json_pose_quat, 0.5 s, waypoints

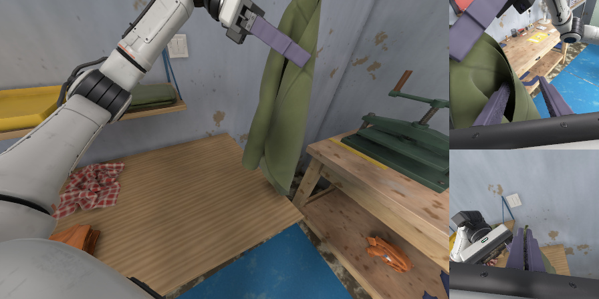R 600 81 1453, 41 86 -31, 71 -51 -47, 3. L 539 54 1347, 7 -88 -47, -100 -9 1, 60. Base. Head 26 37. Camera 148 38 1382, 72 35 -61, 44 -90 0
{"right": {"position": [0.600, 0.081, 1.453], "rotation": [0.431, -0.773, -0.239, -0.400], "gripper": 0.003}, "left": {"position": [0.539, 0.054, 1.347], "rotation": [0.350, 0.634, -0.578, 0.377], "gripper": 0.060}, "base": [0.000, 0.000, 0.000], "head": [0.452, 0.651]}

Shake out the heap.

{"right": {"position": [0.600, 0.081, 1.454], "rotation": [0.432, -0.772, -0.239, -0.400]}, "left": {"position": [0.545, 0.047, 1.322], "rotation": [0.328, 0.664, -0.542, 0.398], "gripper": 0.029}}
